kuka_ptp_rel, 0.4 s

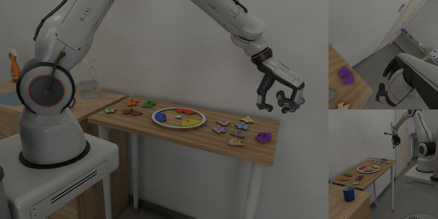R joints 35 27 94 -48 39 53, 591 -444 163, -1 1 -100, 34 -94 -1, 13, tips 24 41 154, 25 90 157, 9 62 105, -14 57 94, -30 55 85. Torso joints 519. Base. Camera -297 -545 469, 80 49 -35, 53 -85 2

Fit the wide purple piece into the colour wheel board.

PTP_REL {A1 -9.14, A2 15.84, A3 -22.84, A4 -9.01, A5 27.46, A6 13.45}
GRIP(9.1)
SET_thumb({thumb_x 0.2, thumb_y 2.6, thumb_z -1.0})
SET_index({index_x 0.3, index_y -4.0, index_z -1.9})
SET_middle({middle_x 0.1, middle_y -0.3, middle_z -3.2})
SET_ring({ring_x 0.0, ring_y 0.9, ring_z -3.7})
SET_little({little_x 0.6, little_y 1.0, little_z -1.8})
